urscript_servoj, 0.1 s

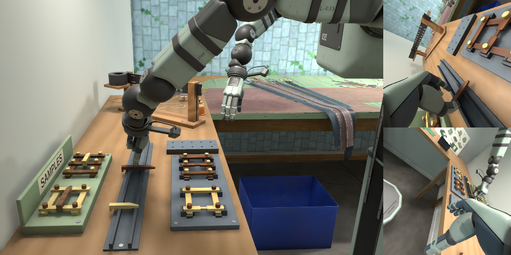R joints 104 77 46 131 31 2 -115, 328 -208 68, -1 0 -100, 36 93 -1, 81, tips 13 -10 103, 18 89 104, 3 90 105, -11 90 102. L joints 100 11 16 65 -24 -25 -87, 595 100 42, 21 0 -98, -8 100 -1, 15, tips 13 -20 104, 13 -59 106, 6 -37 62, -8 -34 55. Torso joints 818. Base. Camera 440 859 399, 3 -94 -34, -100 -3 1
servoj([1.8238, 1.3397, 0.8034, 2.2917, 0.5329, 0.0309, -2.0095]) # right
rq_move(0) # right
set_thumb([0.013, -0.010, 0.103]) # right
set_index([0.018, 0.089, 0.104]) # right
set_middle([0.003, 0.090, 0.105]) # right
set_ring([-0.011, 0.090, 0.102]) # right
servoj([1.7366, 0.1955, 0.2726, 1.1407, -0.4134, -0.4305, -1.5215]) # left
rq_move(207) # left
set_thumb([0.013, -0.020, 0.104]) # left
set_index([0.013, -0.059, 0.106]) # left
set_middle([0.006, -0.037, 0.062]) # left
set_ring([-0.008, -0.034, 0.055]) # left
set_torso([0.818])
set_base([0.000, 0.000, 0.0000])

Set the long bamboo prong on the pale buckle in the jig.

servoj([1.7208, 0.1898, 0.2689, 1.1321, -0.4069, -0.4188, -1.5203]) # left
rq_move(228) # left
set_thumb([0.013, -0.025, 0.104]) # left
set_index([0.013, -0.053, 0.106]) # left
set_middle([0.005, -0.037, 0.062]) # left
set_ring([-0.008, -0.034, 0.056]) # left
set_base([0.000, 0.000, 0.0002])
